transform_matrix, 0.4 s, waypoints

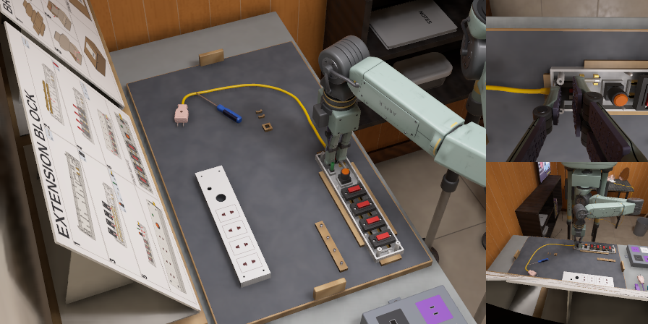R 552 8 54, 0 0 -100, -6 100 0, 13. Base. Camera 972 861 1124, -17 -63 -76, -96 28 -2
matrix: -0.998 -0.062 0.003 0.552 -0.062 0.998 0.000 0.008 -0.003 0.000 -1.000 0.054; gripper: 0.013
base: 0.000 0.000 0.000

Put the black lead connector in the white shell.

matrix: -0.998 -0.064 -0.001 0.552 -0.064 0.998 0.002 0.007 0.000 0.002 -1.000 0.053; gripper: 0.028
